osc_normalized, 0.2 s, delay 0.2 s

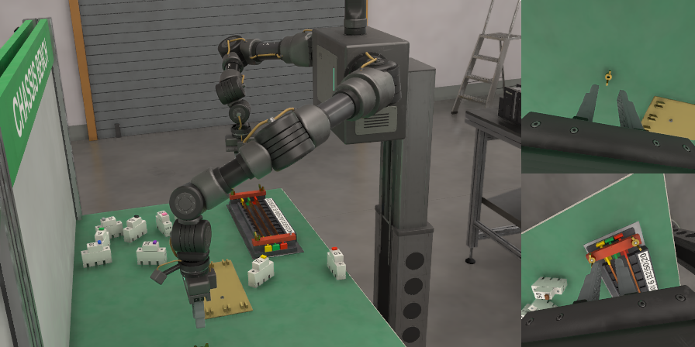R 351 -315 142, 0 0 -100, -99 10 0, 24. L 572 502 96, 0 0 -100, 9 -100 0, 31. Base. Camera 602 1717 895, -14 -92 -35, -99 17 -4

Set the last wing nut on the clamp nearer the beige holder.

[0.000, 0.000, 0.000, 0.000, 0.000, 0.000, 0.57, 0.003, -0.001, -0.099, 0.000, 0.001, 0.014, 0.43, 0.000, 0.000, 0.000]
